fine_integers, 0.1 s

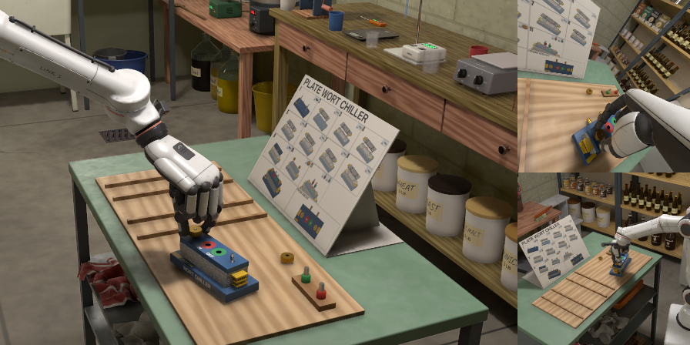R 532 -299 98, -1 0 -100, 38 -92 -1, 0, tips 7 52 177, 36 83 178, 9 63 99, -14 58 88, -31 58 80. Base. Camera -363 -1322 806, 66 63 -40, 70 -72 3
53175,-29880,9766,-30753,-6120,178,0,672,5188,17695,3638,8343,17814,941,6259,9884,-1411,5826,8848,-3082,5844,7958,0,0,0

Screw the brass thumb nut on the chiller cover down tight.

53195,-29881,9757,-30752,-6114,179,0,1974,6136,17396,2978,7497,17415,939,6253,9845,-1417,5823,8818,-3073,5850,7916,-3,-9,0
